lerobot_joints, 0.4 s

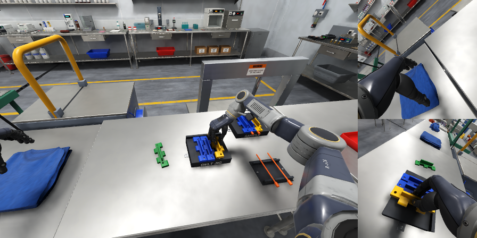R joints 37 81 -89 38 122 -93 -82, 546 -261 91, -24 1 -97, 5 100 0, 2, tips 15 38 124, 24 55 126, 6 56 125, -10 42 57, -21 41 52. L joints 79 70 -50 88 68 -90 -7, 469 487 231, 0 0 -100, -100 0 0, 96, tips 15 12 123, 21 -106 124, 4 -106 125, -13 -107 122, -28 -104 102. Torso joints 599. Base. Camera 118 -11 620, 76 -10 -64, -13 -99 0
{"right_j1.pos": 37.1, "right_j2.pos": 80.9, "right_j3.pos": -89.1, "right_j4.pos": 38.1, "right_j5.pos": 121.8, "right_j6.pos": -93.4, "right_j7.pos": -82.5, "right_grip.pos": 2, "right_thumb_x.pos": 14.8, "right_thumb_y.pos": 38.1, "right_thumb_z.pos": 124.4, "right_index_x.pos": 23.8, "right_index_y.pos": 55.2, "right_index_z.pos": 125.7, "right_middle_x.pos": 5.7, "right_middle_y.pos": 55.8, "right_middle_z.pos": 124.9, "right_ring_x.pos": -9.8, "right_ring_y.pos": 41.8, "right_ring_z.pos": 57.3, "right_little_x.pos": -21.4, "right_little_y.pos": 41.2, "right_little_z.pos": 52.3, "left_j1.pos": 79.3, "left_j2.pos": 69.8, "left_j3.pos": -49.6, "left_j4.pos": 87.6, "left_j5.pos": 67.7, "left_j6.pos": -89.7, "left_j7.pos": -6.7, "left_grip.pos": 100, "left_thumb_x.pos": 15.0, "left_thumb_y.pos": 12.0, "left_thumb_z.pos": 123.1, "left_index_x.pos": 21.1, "left_index_y.pos": -105.6, "left_index_z.pos": 124.2, "left_middle_x.pos": 4.0, "left_middle_y.pos": -106.2, "left_middle_z.pos": 125.3, "left_ring_x.pos": -12.6, "left_ring_y.pos": -106.9, "left_ring_z.pos": 121.5, "left_little_x.pos": -28.1, "left_little_y.pos": -104.4, "left_little_z.pos": 102.2, "t1.pos": 598.9, "forward.pos": 0.0, "left.pos": 0.0, "turn_left.pos": 0.0}

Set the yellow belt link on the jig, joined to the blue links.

{"right_j1.pos": 35.5, "right_j2.pos": 80.2, "right_j3.pos": -88.2, "right_j4.pos": 34.4, "right_j5.pos": 122.8, "right_j6.pos": -95.8, "right_j7.pos": -85.0, "right_grip.pos": 0, "right_thumb_x.pos": 14.9, "right_thumb_y.pos": 44.2, "right_thumb_z.pos": 122.4, "right_index_x.pos": 23.0, "right_index_y.pos": 51.4, "right_index_z.pos": 124.5, "right_middle_x.pos": 5.5, "right_middle_y.pos": 52.1, "right_middle_z.pos": 123.2, "right_ring_x.pos": -10.0, "right_ring_y.pos": 41.2, "right_ring_z.pos": 57.8, "right_little_x.pos": -21.1, "right_little_y.pos": 41.2, "right_little_z.pos": 52.2, "left_j1.pos": 79.3, "left_j2.pos": 69.8, "left_j3.pos": -49.6, "left_j4.pos": 87.6, "left_j5.pos": 67.7, "left_j6.pos": -89.7, "left_j7.pos": -6.7, "left_grip.pos": 100, "left_thumb_x.pos": 15.0, "left_thumb_y.pos": 12.0, "left_thumb_z.pos": 123.1, "left_index_x.pos": 21.1, "left_index_y.pos": -105.6, "left_index_z.pos": 124.2, "left_middle_x.pos": 4.0, "left_middle_y.pos": -106.2, "left_middle_z.pos": 125.3, "left_ring_x.pos": -12.6, "left_ring_y.pos": -106.9, "left_ring_z.pos": 121.5, "left_little_x.pos": -28.1, "left_little_y.pos": -104.4, "left_little_z.pos": 102.2, "t1.pos": 598.9, "forward.pos": -0.1, "left.pos": -0.1, "turn_left.pos": 0.0}
